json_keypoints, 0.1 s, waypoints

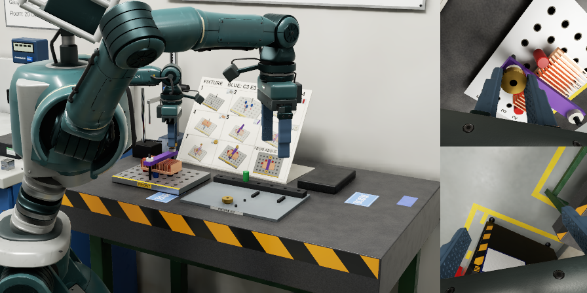R 411 -305 323, 0 0 -100, 0 100 0, 110. L 305 504 112, 0 0 -100, -26 -97 0, 27. Base. Camera 88 -1490 659, 17 95 -27, 98 -18 0
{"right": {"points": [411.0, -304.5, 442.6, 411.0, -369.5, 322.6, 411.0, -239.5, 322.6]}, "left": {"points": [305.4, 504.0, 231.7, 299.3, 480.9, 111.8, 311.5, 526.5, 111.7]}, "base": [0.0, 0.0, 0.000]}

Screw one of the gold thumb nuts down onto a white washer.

{"right": {"points": [410.7, -304.4, 442.5, 410.8, -369.4, 322.5, 410.8, -239.4, 322.5]}, "left": {"points": [304.4, 503.7, 230.8, 295.3, 497.9, 110.9, 313.0, 509.1, 110.8]}, "base": [-0.2, 0.0, 0.000]}
